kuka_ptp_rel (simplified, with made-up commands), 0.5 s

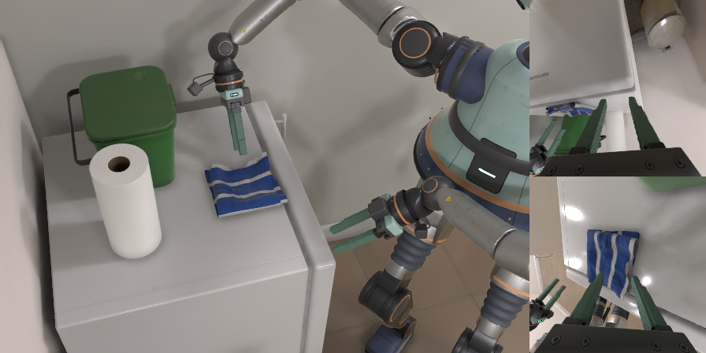R joints 46 109 -74 94 -40 58 0, 307 -502 72, 30 45 -84, -47 -70 -54, 50. L joints 80 -2 -111 108 18 -61 88, 359 -188 45, 52 -59 -62, 75 66 0, 40. Torso joints 349. Camera 1081 198 1113, -53 -42 -74, -64 77 1

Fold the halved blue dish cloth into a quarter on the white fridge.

R: PTP_REL {A1 -3.71, A2 5.11, A3 9.24, A4 7.89, A5 -9.59, A6 2.15, A7 12.56}
R: GRIP(50.1)
